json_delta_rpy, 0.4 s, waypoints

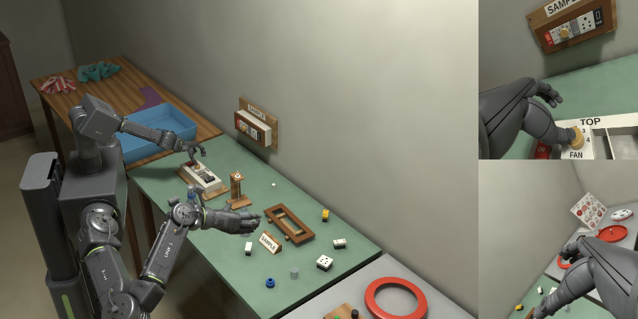R 493 -214 405, 59 72 -37, 75 -65 -9, 81, tips 13 -10 103, 18 89 104, 3 90 105, -11 90 102, -24 88 86. L 390 555 94, 35 -7 -93, -60 -78 -17, 45, tips 14 -12 105, 20 -70 106, 5 -70 105, -8 -34 55, -18 -33 50. Base. Camera 366 -1382 1378, 9 83 -56, 99 -13 -4

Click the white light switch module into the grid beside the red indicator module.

{"right": {"position": {"x": 0.7, "y": 1.5, "z": 0.5}, "rotation": {"roll": 0.1, "pitch": 0.0, "yaw": 0.0}}, "left": {"position": {"x": -45.9, "y": 44.7, "z": 63.3}, "rotation": {"roll": 8.0, "pitch": 7.1, "yaw": -4.7}, "grip": 0.74, "thumb": {"thumb_x": -1.8, "thumb_y": 9.6, "thumb_z": 0.1}, "index": {"index_x": 0.0, "index_y": -3.7, "index_z": -0.1}, "middle": {"middle_x": 0.0, "middle_y": -3.6, "middle_z": -0.1}, "ring": {"ring_x": 0.0, "ring_y": 0.0, "ring_z": -0.3}, "little": {"little_x": 0.6, "little_y": -0.2, "little_z": -0.8}}, "base": {"forward": 0.1, "left": 0.1, "turn_left": 0.0}}
